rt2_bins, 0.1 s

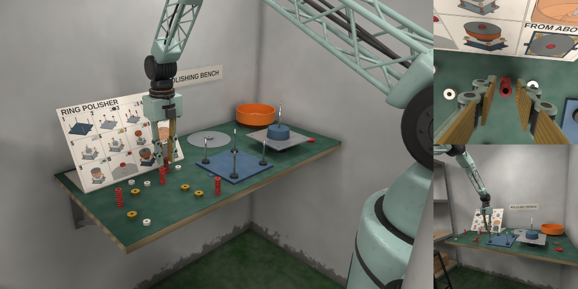R 925 -49 63, 0 0 -100, -5 -100 0, 34. Base. Camera -85 608 625, 68 -62 -39, -67 -74 1

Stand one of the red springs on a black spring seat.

0 128 128 128 128 128 128 244 128 128 128
